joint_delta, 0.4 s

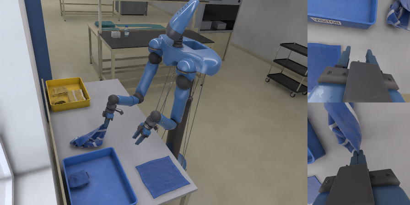R joints -27 26 92 -6 -104 33, 573 12 941, 26 2 -97, -13 -99 -6, 5. L joints 21 -4 137 17 -105 -18, 448 291 990, 53 -9 -85, -10 -99 5, 50. Torso joints 686. Base. Camera 971 1324 2045, -44 -72 -54, -88 45 11

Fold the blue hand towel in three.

R496460621484481341498 B500500500
